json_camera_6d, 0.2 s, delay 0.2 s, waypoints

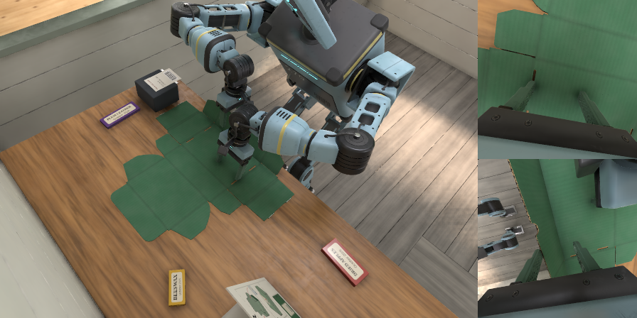R -28 -137 1169, -13 63 76, -72 47 -51, 61. L -33 27 1123, -24 69 68, -69 -61 39, 83. Base. Camera 939, 7 -59 -81
{"right": {"position": [-0.028, -0.137, 1.169], "rotation": [0.681, 0.617, -0.394, -0.720, 0.467, -0.513], "gripper": 0.061}, "left": {"position": [-0.033, 0.027, 1.123], "rotation": [-0.689, 0.374, -0.621, -0.686, -0.614, 0.390], "gripper": 0.083}, "base": [0.000, 0.000, 0.000]}

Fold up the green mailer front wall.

{"right": {"position": [0.001, -0.160, 1.188], "rotation": [0.680, 0.621, -0.390, -0.702, 0.397, -0.591], "gripper": 0.020}, "left": {"position": [-0.033, 0.039, 1.139], "rotation": [-0.704, 0.388, -0.595, -0.678, -0.617, 0.399], "gripper": 0.084}, "base": [-0.001, 0.000, 0.000]}
